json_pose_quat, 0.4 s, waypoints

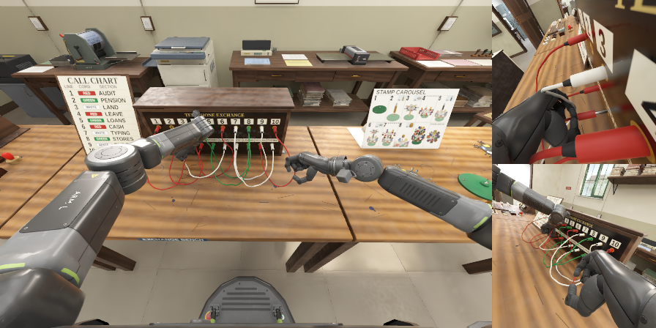R 451 -157 156, 1 52 -85, 77 53 34, 7, tips 18 31 107, 18 63 108, 6 43 74, -10 40 66, -22 39 60. L 641 282 69, 28 6 -96, 22 -97 0, 0, tips 16 -37 107, 20 -52 108, 7 -45 62, -11 -43 56, -22 -42 51. Base. Head 0 46. Camera 84 -1 610, 68 0 -73, 0 -100 0
{"right": {"position": [0.451, -0.157, 0.156], "rotation": [0.111, -0.414, -0.868, -0.249], "gripper": 0.007, "thumb": [0.018, 0.031, 0.107], "index": [0.018, 0.063, 0.108], "middle": [0.006, 0.043, 0.074], "ring": [-0.010, 0.040, 0.066], "little": [-0.022, 0.039, 0.060]}, "left": {"position": [0.641, 0.282, 0.069], "rotation": [0.015, -0.983, -0.112, -0.142], "gripper": 0.000, "thumb": [0.016, -0.037, 0.107], "index": [0.020, -0.052, 0.108], "middle": [0.007, -0.045, 0.062], "ring": [-0.011, -0.043, 0.056], "little": [-0.022, -0.042, 0.051]}, "base": [0.000, 0.000, 0.000], "head": [0.001, 0.800]}

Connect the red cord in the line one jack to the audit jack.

{"right": {"little": [-0.021, 0.039, 0.060]}, "left": {"position": [0.650, 0.280, 0.071], "rotation": [0.027, -0.971, -0.105, -0.211], "thumb": [0.019, -0.049, 0.100], "index": [0.021, -0.041, 0.101], "ring": [-0.011, -0.044, 0.056]}}
